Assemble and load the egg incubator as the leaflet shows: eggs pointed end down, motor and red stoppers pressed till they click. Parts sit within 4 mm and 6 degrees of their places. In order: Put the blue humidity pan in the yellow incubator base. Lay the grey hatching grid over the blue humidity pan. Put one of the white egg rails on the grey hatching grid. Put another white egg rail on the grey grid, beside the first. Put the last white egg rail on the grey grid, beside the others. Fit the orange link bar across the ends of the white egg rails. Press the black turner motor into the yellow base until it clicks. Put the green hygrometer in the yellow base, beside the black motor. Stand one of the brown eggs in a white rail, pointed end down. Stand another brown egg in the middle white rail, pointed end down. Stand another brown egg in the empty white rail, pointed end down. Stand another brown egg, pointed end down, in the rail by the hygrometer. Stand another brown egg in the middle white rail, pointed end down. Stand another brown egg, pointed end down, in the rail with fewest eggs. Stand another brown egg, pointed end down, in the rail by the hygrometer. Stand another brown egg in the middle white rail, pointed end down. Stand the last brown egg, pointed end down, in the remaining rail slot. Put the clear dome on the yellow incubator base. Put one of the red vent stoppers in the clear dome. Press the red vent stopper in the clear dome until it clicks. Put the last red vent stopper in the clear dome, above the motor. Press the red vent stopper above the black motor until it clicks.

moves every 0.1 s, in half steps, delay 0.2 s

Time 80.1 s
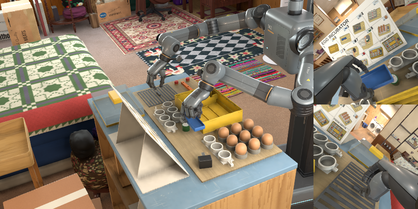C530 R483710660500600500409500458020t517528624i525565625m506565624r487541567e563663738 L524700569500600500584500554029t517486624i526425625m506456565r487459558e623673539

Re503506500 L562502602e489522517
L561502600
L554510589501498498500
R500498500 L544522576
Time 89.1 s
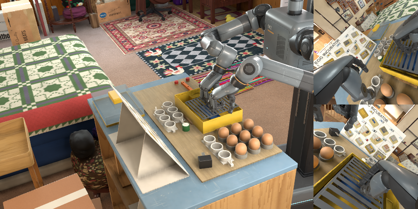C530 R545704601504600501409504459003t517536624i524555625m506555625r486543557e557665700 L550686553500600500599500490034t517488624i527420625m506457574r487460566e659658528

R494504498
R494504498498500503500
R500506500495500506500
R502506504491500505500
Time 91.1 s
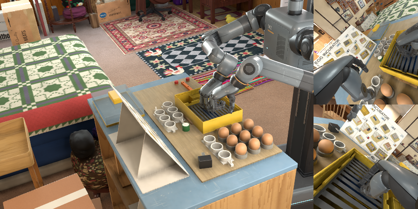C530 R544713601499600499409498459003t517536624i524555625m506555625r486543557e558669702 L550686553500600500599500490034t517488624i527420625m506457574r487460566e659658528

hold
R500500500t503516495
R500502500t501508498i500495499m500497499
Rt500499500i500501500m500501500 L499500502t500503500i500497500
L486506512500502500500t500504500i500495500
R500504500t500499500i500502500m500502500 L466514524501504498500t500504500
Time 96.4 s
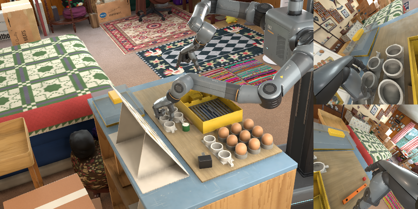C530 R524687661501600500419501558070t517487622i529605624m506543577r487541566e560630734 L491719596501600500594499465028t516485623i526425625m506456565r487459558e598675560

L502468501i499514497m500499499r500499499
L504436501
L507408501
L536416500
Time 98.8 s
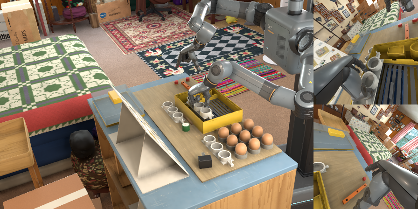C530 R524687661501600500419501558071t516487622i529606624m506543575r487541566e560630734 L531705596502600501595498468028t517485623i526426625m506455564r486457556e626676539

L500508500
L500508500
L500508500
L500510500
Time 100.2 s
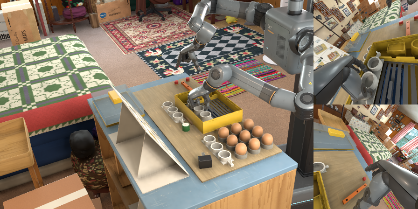C530 R524687661501600500419501558071t516487622i529606624m506543575r487541566e560630734 L531709596503600501595498469030t516487623i526425625m506455564r486457556e627677539

L502498501t500503500i500497500
L502480501t501504500i501495500m500501504r500502504
L502460497499498502500t501501500i500496500m500501507r500503506
L505454484497486500500t501503500i501494500m500501509r500503507
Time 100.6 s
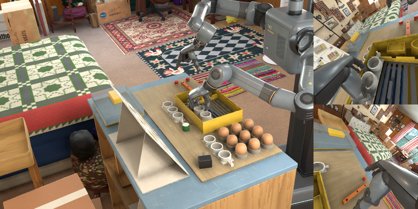C530 R524687661501600500419501558071t516487622i529606624m506543575r487541566e560630734 L531709596503600501595498469034t516489623i526422625m506456564r486457556e627677539

L509462466497472500500m500500506r500501506
L513480449497460500500m500499504r500500504
L516494438499450502500m500499502r500500503
L518500432500444500500m500500502
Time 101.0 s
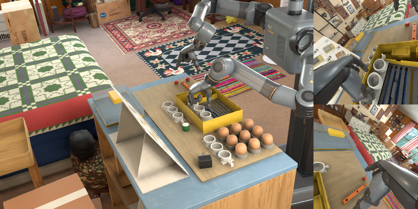C530 R524687661501600500419501558071t516487622i529606624m506543575r487541566e560630734 L532700591502600500599498483039t517492623i527416625m506457573r487460564e629674537

L518500432500442500500r500500501
L518500432500444500500
L518500432499444502500
L518500432497444500500
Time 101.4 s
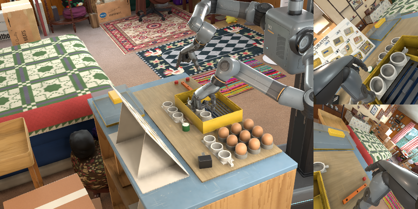C530 R524687661501600500419501558071t516487622i529606624m506543575r487541566e560630734 L536700576501600501597499525041t517493623i527415625m506456575r487460567e635675535

L518500432498444499500
L518500432498444499500e505496497
L518502432498444499500
L518506432498444499500
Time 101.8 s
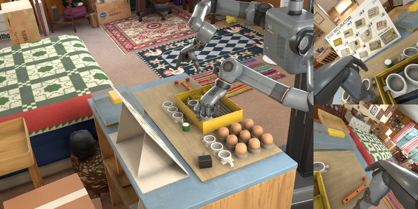C530 R524687661501600500419501558071t516487622i529606624m506543575r487541566e560630734 L539700562500600501578499562041t517493623i527415625m506457575r487460567e637675535

L517510434500444500500
L517512434498444499500
L517514437498448499500
L512518453498462499500
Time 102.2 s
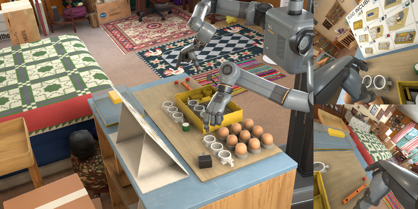C530 R524687661501600500419501558071t516487622i529606624m506543575r487541566e560630734 L543701547500600501545499589041t517493623i527415625m506457575r487460567e636676536

L507522472498478499500
L503516490
L501506498500498500500
hold
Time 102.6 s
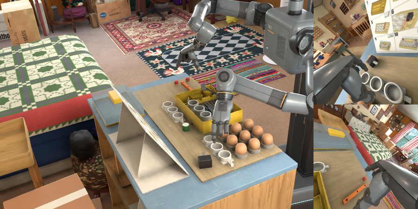C530 R524687661501600500419501558071t516487622i529606624m506543575r487541566e560630734 L545705538500600500522500597041t517493623i527415625m506457575r487460567e636678537

hold
L500502500
L497514500
L496530499497500500500
L496542499e503506502
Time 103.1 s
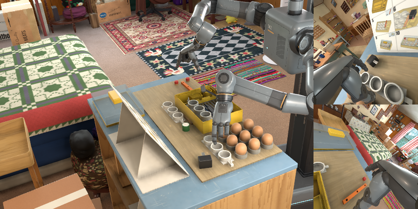C530 R524687661501600500419501558071t516487622i529606624m506543575r487541566e560630734 L545706538500600500522500598041t517493623i527415625m506457575r487460567e636678537

L496546499500500500500t500498500i500503500e506506502
L498542499t500496500i500505500
L500534500t500496500
L500520500t500496500i500505500
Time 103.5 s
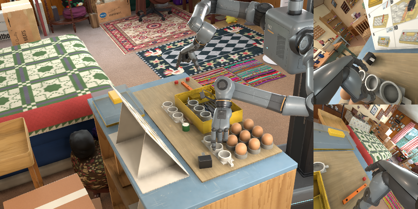C530 R524687661501600500419501558071t516487622i529606624m506543575r487541566e560630734 L544715538500600500522500598039t517492623i527417625m506457575r487460567e637680538

Lt500497500i500505500
Lt500497500i500505500
Lt500497500i500505500
Lt500496500i500505500
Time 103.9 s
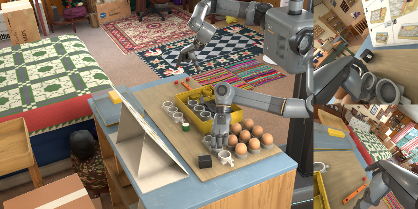C530 R524687661501600500419501558071t516487622i529606624m506543575r487541566e560630734 L544719538500600500522500598032t517488623i526423625m506457575r487460567e637681538

Lt500501500i500501500
Lt500495500i499505499m500500499r500500499
Lt500490499i499510498m500500497r500500497
Lt501486498i499513497
L502490501m500500497r500500497
L502470501t502486498i499514497m500500497r500500497
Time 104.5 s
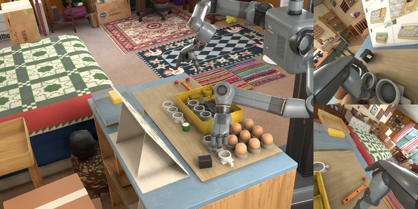C530 R524687661501600500419501558071t516487622i529606624m506543575r487541566e560630734 L544719538500600500522500597027t516485623i526427625m506456572r487460564e637681538

L500444500m500500497r500500497
L500418500m500500497r500500497
L501416506500506500500m500500497r500500497
L500436516500520500500e504474485
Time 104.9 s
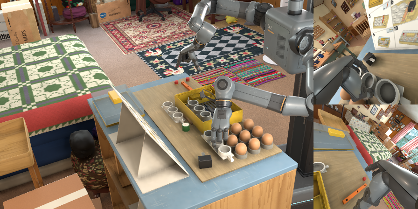C530 R524687661501600500419501558071t516487622i529606624m506543575r487541566e560630734 L544707538500600500522500598027t516485623i526427625m506456569r487460561e635678537

L502462527500536500500m500500497r500499498
L501484534500548500500
L500498538500554500500
L499498540500556500500m500499498r500499499
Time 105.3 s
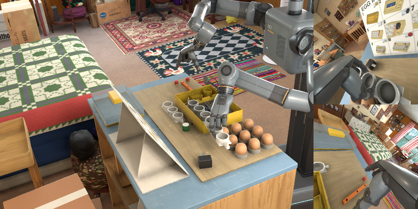C530 R524687661501600500419501558071t516487622i529606624m506543575r487541566e560630734 L544698543500600500545500589027t516485623i526427625m506456566r487459558e638674534

L499498543500558500500
L499500543500558500500
L501500541502558501500r500499499e533484490
L501500541502556501500e530482491
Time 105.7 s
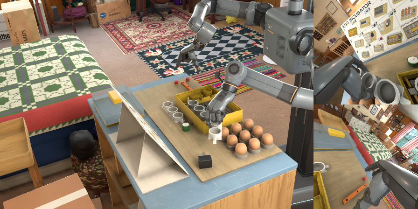C530 R524687661501600500419501558071t516487622i529606624m506543575r487541566e560630734 L544698552500600499578500562027t516485623i526427625m506455564r487458557e645672532

L501500541500556500500
L501498541500556500500
L499498543502556501500
L499500543502556501500
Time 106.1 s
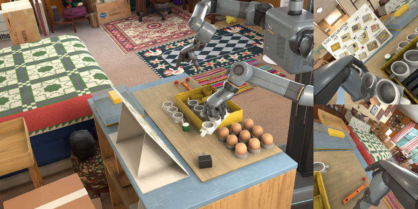C530 R524687661501600500419501558071t516487622i529606624m506543575r487541566e560630734 L544698561500600499597501524027t516485623i526427625m506455564r486457557e650669531

L499500540500556500500
L499498540500558500500t503486498
L499498540503558500500
L501500541503556500500
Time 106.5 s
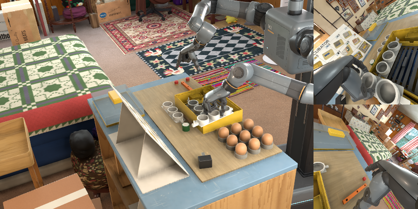C530 R524687661501600500419501558071t516487622i529606624m506543575r487541566e560630734 L544698570499600500598501481027t516485623i526427625m506455564r486457557e650667530

L499498543500556500500
L499498543500556500500
L499500543500558500500
L499500540500556500500
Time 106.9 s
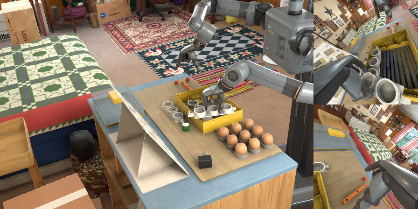C530 R524687661501600500419500558071t516487622i529606624m506543575r487541566e560630734 L544698579499600501582501442027t517485623i526427625m506455564r486457557e644667531

L499498540500556500500
L501498541500556500500
L501500541500558500500
L499500543500558500500
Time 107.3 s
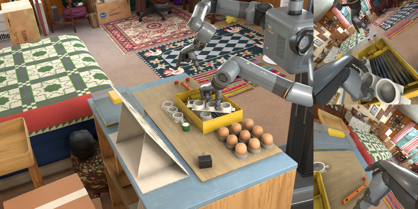C530 R524687661501600500419500558071t516487622i529606624m506543575r487541566e560630734 L544698588500600501550501414027t517485623i526427625m506455564r486457557e634669533

L499498543500556500500
L499498543500556500500
L500500538500556500500
L500504536500556500500
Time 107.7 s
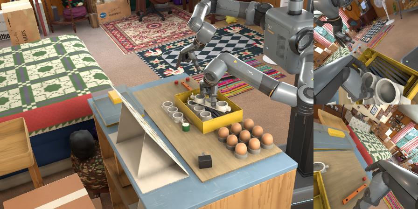C530 R524687661501600500419500558071t516487622i529606624m506543575r487541566e560630734 L544698597500600501509501400027t517485623i526427625m506455564r486457557e622671538

L499510530500544500500
L499520520500522500500
L499522507
L502514501
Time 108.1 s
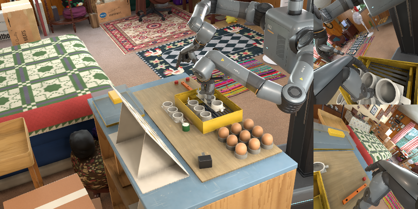C530 R523687662501600500419501558071t516487622i529606624m506543575r487541566e560630734 L544700604500600501478501402027t517485623i526427625m506455564r486457557e613672544

hold
hold
L500498500
hold
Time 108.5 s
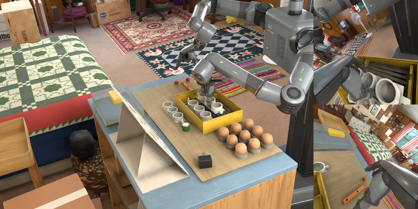C530 R524687661501600500419501558071t516487622i529606624m506543575r487541566e560630734 L544702604500600501478501402027t517485623i526427625m506455564r486457557e613673544

hold
L500500500
L501506498
L501508498
L501510498
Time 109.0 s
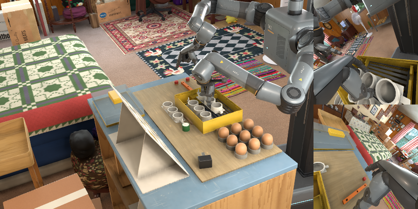C530 R524687661501600500419501558071t516487622i529606624m506543575r487541566e560630734 L544703604500600501478501402027t517485623i526427625m506455564r486457557e613673544

L500510497
L500510497499502502500
L501508498
L503510500
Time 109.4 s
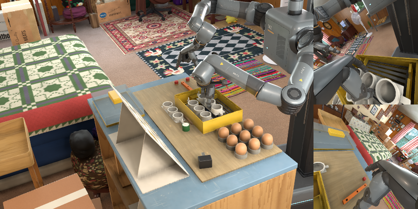C530 R524687661501600500419501558071t516487622i529606624m506543575r487541566e560630734 L544705603500600501478501402027t517485623i526427625m506455564r486457557e614674544

L501510498
L501510498
L500510500
L500510500
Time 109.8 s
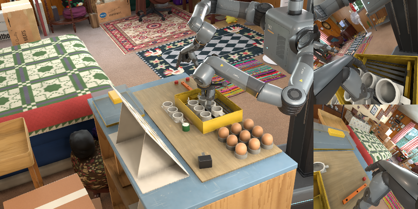C530 R524687661501600500419501558071t516487622i529606624m506543575r487541566e560630734 L544707603499600501478500403027t517485623i526427625m506455564r486457557e615674544

L500506500
hold
hold
hold
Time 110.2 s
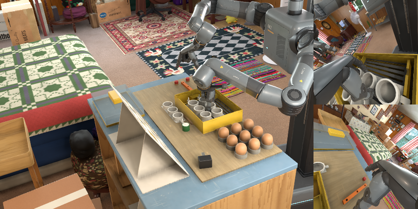C530 R524687661501600500419501558071t516487622i529606624m506543575r487541566e560630734 L544709603499600501478500403027t517485623i526427625m506455564r486457557e615675544

hold
hold
L500500500
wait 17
R500486500
R500470500e504476498
R500452500e508460499
R501442498e511454499
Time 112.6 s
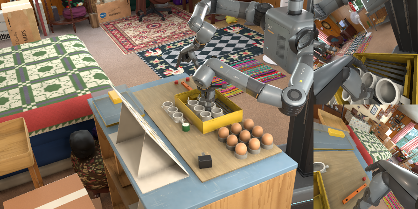C530 R524685661501600500419501558071t516487622i529606624m506543575r487541566e560628734 L544709603499600501478500403027t517485623i526427625m506455564r486457557e615675544

R502452501e511460499
R500466500e508470499
R500484500
hold
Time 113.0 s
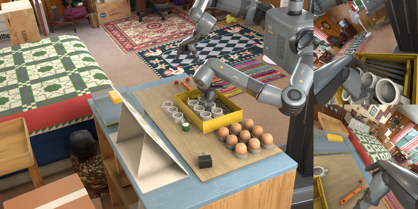C530 R524674661500600500419500559071t517487622i529606624m506543575r487541566e562619734 L544709603499600501478500403027t517485623i526427625m506455564r486457557e615675544

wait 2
R501500498
R502504494496502499500
R504508488488504496500
R506514482482508494500e500502503
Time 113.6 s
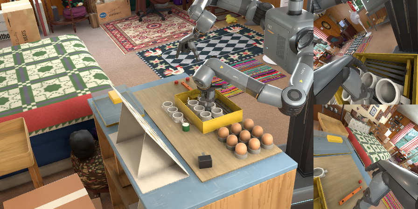C530 R524673661501600500419501559071t517487622i529606624m506543575r487541566e562619734 L544709603499600501478500403027t517485623i526427625m506455564r486457557e615675544

R509518476476512491500e502498504
R513520467469514488500e502502507
R515520461461520485500e503506510
R516518457454526481500e503510512
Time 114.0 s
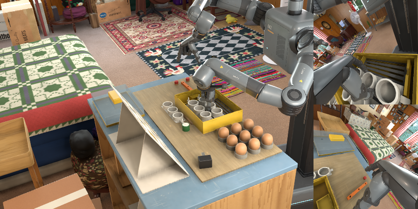C530 R526677656506599484424514563071t517487622i529606624m506543575r487541566e562620734 L544709603499600501478500403027t517485623i526427625m506455564r486457557e615675544

R517514450449532477500e503510512
R516508444446540472500e503510512
R511498437439550467500e504510514
R504488437436558462500e506508518
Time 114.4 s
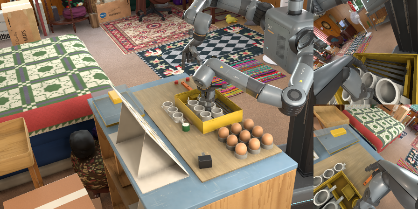C530 R529680644512586450442547567071t517487622i529606624m506543575r487541566e563622737 L544709603499600500478500403027t517485623i526427625m506455564r486457557e615675544

R494478437434566455500e505512517
R480466441433574449500e503516515
R465454447431582443500e505516517
R449444455428586436500e506514518
